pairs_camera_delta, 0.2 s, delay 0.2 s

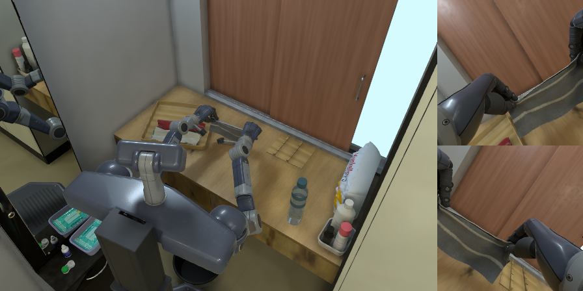R 148 -64 1840, 20 8 98, 30 -95 1, 0, tips 16 42 126, 19 55 127, 4 48 126, -12 46 120, -27 49 109. L -17 -133 1908, 47 21 86, -44 90 3, 0, tips 14 -39 125, 24 -50 125, 3 -52 126, -13 -47 122, -28 -49 109. Base. Camera 2235, -1 -70 -72

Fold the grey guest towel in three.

R: position x=+2 y=+1 z=-1 rotation rx=-0.1 ry=+0.2 rz=+0.0 thumb thumb_x=+2 thumb_y=+30 thumb_z=-13 index index_x=+0 index_y=-19 index_z=-7 middle middle_x=+1 middle_y=-8 middle_z=-4 ring ring_x=+0 ring_y=+0 ring_z=+0 little little_x=+0 little_y=+0 little_z=+0 | L: position x=+0 y=+0 z=+0 rotation rx=+0.1 ry=-0.1 rz=+0.1 thumb thumb_x=+4 thumb_y=-31 thumb_z=-13 index index_x=-5 index_y=+15 index_z=-7 middle middle_x=+1 middle_y=+10 middle_z=-5 ring ring_x=+0 ring_y=+0 ring_z=+0 little little_x=+0 little_y=+0 little_z=+0 | base forward=-4 left=+8 turn_left=+4.4
